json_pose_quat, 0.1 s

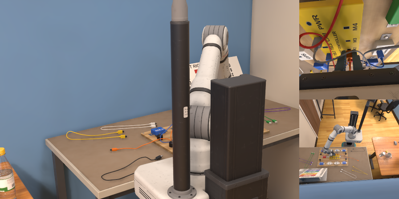R 464 -301 879, -4 55 -83, -100 -8 0, 14. Base. Camera -1044 737 1576, 85 -43 -29, -46 -89 -3
{"arm": {"position": [0.464, -0.301, 0.879], "rotation": [0.197, -0.703, 0.649, 0.213], "gripper": 0.014}, "base": [0.000, 0.000, 0.000]}

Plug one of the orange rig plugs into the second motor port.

{"arm": {"position": [0.464, -0.301, 0.866], "rotation": [0.194, -0.701, 0.653, 0.210], "gripper": 0.000}}
